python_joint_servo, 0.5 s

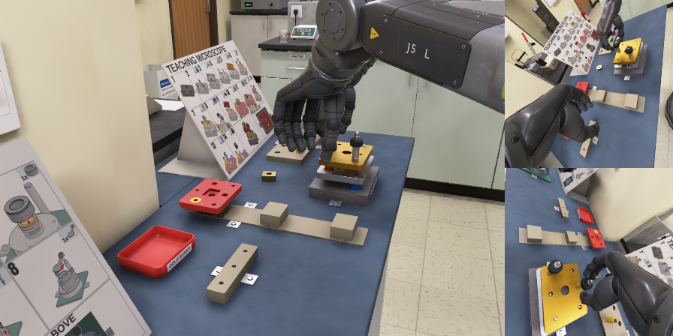R joints 104 32 -94 110 77 -57 36, 460 -4 129, 0 -1 -100, 67 74 0, 31, tips 13 23 124, 24 68 125, 6 69 125, -10 41 60, -22 40 54. L joints 139 77 -119 114 111 -63 -11, 419 298 202, 0 0 -100, -71 71 0, 36, tips 15 -21 124, 21 -72 125, 4 -72 125, -12 -73 122, -27 -75 109. Torso joints 256. Base. Camera 265 906 439, 36 -84 -40, -92 -38 -2
right.servo_j([1.818, 0.564, -1.647, 1.923, 1.348, -0.994, 0.635])
right.gripper.move(0.031)
right.move_thumb(0.013, 0.023, 0.124)
right.move_index(0.024, 0.068, 0.125)
right.move_middle(0.006, 0.069, 0.125)
right.move_ring(-0.010, 0.041, 0.060)
right.move_little(-0.022, 0.040, 0.054)
left.servo_j([2.430, 1.344, -2.082, 1.983, 1.941, -1.107, -0.190])
left.gripper.move(0.036)
left.move_thumb(0.015, -0.021, 0.124)
left.move_index(0.021, -0.072, 0.125)
left.move_middle(0.004, -0.072, 0.125)
left.move_ring(-0.012, -0.073, 0.122)
left.move_little(-0.027, -0.075, 0.109)
torso.move(0.256)
base.move(0.000, 0.000, 0.000)

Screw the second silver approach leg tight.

right.servo_j([1.810, 0.568, -1.642, 1.916, 1.367, -0.979, 0.586])
right.gripper.move(0.024)
right.move_thumb(0.015, 0.029, 0.125)
right.move_index(0.024, 0.065, 0.125)
right.move_middle(0.006, 0.066, 0.125)
right.move_ring(-0.010, 0.040, 0.065)
right.move_little(-0.021, 0.039, 0.060)
